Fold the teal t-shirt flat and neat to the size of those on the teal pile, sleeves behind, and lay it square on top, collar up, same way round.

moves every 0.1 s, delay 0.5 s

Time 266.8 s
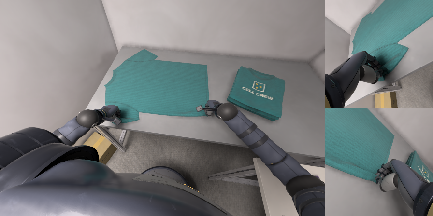C556 R563652341500600501513499599000t517548618i521560623m504559623r488562622l472564609e607609251 L437652330500600501486501401000t516455620i520441624m504441623r488439621l472437609e384600242 E517557

R501504502m501493497l500499500 L500503503t503475486i499519492m501507497l500502500
R501504503t503521488i500480492r500499500l500499500 Lt503473485i499520492m500508497r500503500l500502500
Rt503522488i500479492m501492497r500498500l500498500 L500503502l500502500
R501505501
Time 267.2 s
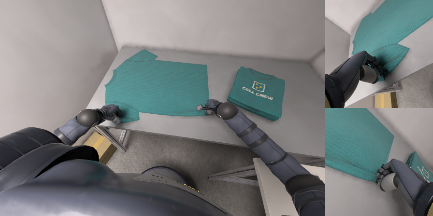C556 R563652342500600501513499599000t517548618i521560624m504557623r488558622l472559609e607609251 L437652331500600501486501401000t517455620i521441624m504444623r488444622l472441609e384601243 E517557

Lt502472484i495521491m501507497r500502500l500502500
Rt503523486i500478491m501491496r500499500l500499500 Lt503475485m501507497l501502500
R501504501 L501502500r500502500
Li490515493l500502500
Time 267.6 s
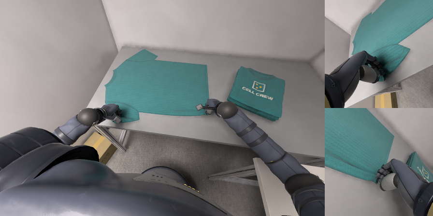C556 R563652343500600501513499599000t517549619i520561625m504557624r488556622l472558609e607609252 L437652332500600501486501401000t518455621i524442625m504446623r488446622l472444609e384601244 E517557

R500504500t502524486r500499500 Lm500509496
Li493517492l500501500
Rm500491496 L499503501i499522490
Rt502524486i498477490l500499500 Lt506477487
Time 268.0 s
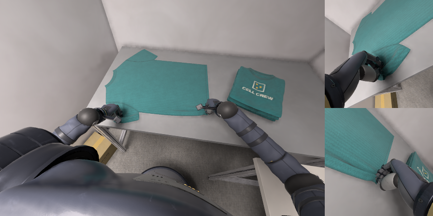C556 R563652343500600501513499599000t517548619i521561625m504557624r488554622l472556609e607609252 L437652332500600501486501401000t517449619i529447624m504447624r488448622l472446609e384601244 E517557

Lr500501500
hold
Lt505477486i499526489
Ll500501500
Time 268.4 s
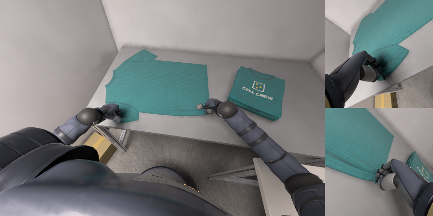C556 R563652343500600501514499599000t518549619i521561625m505556624r488553622l472556609e607608252 L437652332500600501486501401000t515449619i520440626m503447624r488449622l472448609e384601244 E517557

Lt505476486m501510496
hold
Lt504476485r500501500
Lt504475485i496527488m502509495l500501500
hold
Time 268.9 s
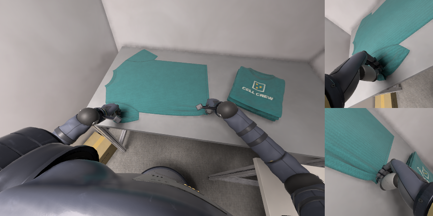C556 R563652343500600501513499599000t516549619i517561625m504555624r488553622l472555609e607609252 L437652332500600501486501401000t515449619i521440626m503447624r488450622l472448609e384601244 E517557

Lr500501500
hold
R501502500 L501500500
R502498500498500501500 L500490501498500500500
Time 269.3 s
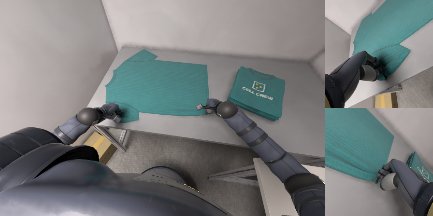C556 R563652343500600501513499599000t516549619i517561625m504555624r488553622l472555609e607609252 L437651332500600501486501401000t517449620i523440627m503449624r488451622l472449609e384601244 E517557

R503495501 L499481503
R502492502 L500476505
R501490502 L501476506
R500490503 L501477508
R500491504 L501478511
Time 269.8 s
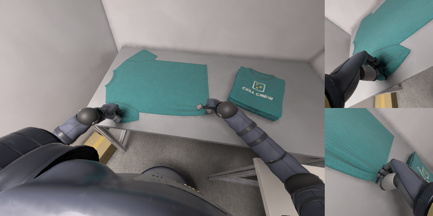C557 R563651343500600501513499599000t516549619i517561625m504555624r488553622l472555609e607608252 L437651332500600501486501401000t517449620i524440627m504448624r488452622l472450609e384601244 E517557

R501491505 L502479513
R501491505 L502479514
R501492505 L502480516
R501493506 L502482517
